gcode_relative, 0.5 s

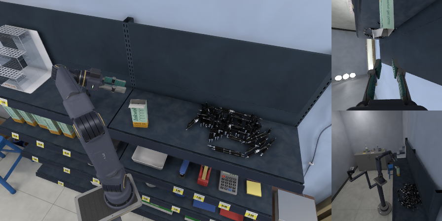R 257 254 261, 88 -27 -39, 29 96 0, 28. Camera 129 -401 807, 31 61 -73, 90 -44 1

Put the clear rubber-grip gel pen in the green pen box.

M2
